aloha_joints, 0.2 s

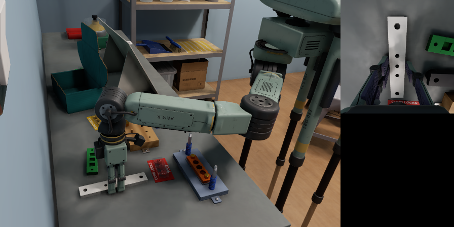R joints -53 92 87 76 89 93 155, 816 161 21, 1 0 -100, 4 -100 0, 37. Torso joints 568. Base. Camera 920 764 611, -34 -79 -51, -93 35 7
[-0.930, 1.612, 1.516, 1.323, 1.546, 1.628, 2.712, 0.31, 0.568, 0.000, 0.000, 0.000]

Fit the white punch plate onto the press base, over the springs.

[-0.930, 1.612, 1.516, 1.323, 1.545, 1.629, 2.712, 0.20, 0.568, 0.000, 0.000, 0.000]
